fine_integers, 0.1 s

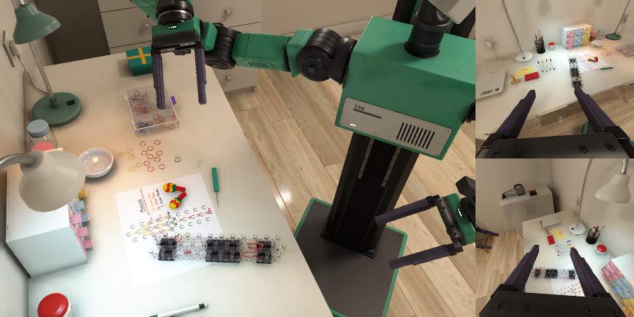R 404 -354 420, 69 45 -56, 43 -89 -19, 64. L 395 65 240, 42 -75 -51, -87 -50 1, 80. Camera 898 -2 931, -60 -29 -74, -44 90 1
40362,-35359,42030,-24553,-4343,-12156,6400,39487,6459,24029,20502,-11816,11526,8000

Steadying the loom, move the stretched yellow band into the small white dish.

40526,-35544,36927,-24688,-4533,-12307,5600,39283,3411,21571,20513,-11941,11395,8000
